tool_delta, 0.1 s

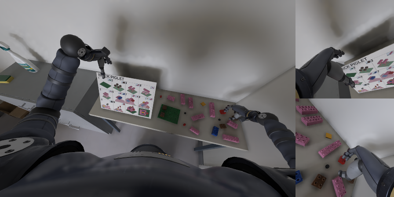R 597 684 279, 2 100 2, -7 -2 100, 44, tips 15 18 124, 24 76 126, 7 76 125, -10 40 66, -21 39 60. L -237 397 441, 0 100 0, -9 0 -100, 96, tips 15 12 123, 21 -106 124, 4 -106 125, -13 -107 122, -28 -104 102. Base. Camera 1507, 0 85 52, 100 0 0

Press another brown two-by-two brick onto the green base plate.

R449494505502501515500t500500500i500500500m500500500r500500500l500500500 L500500500 B500500500
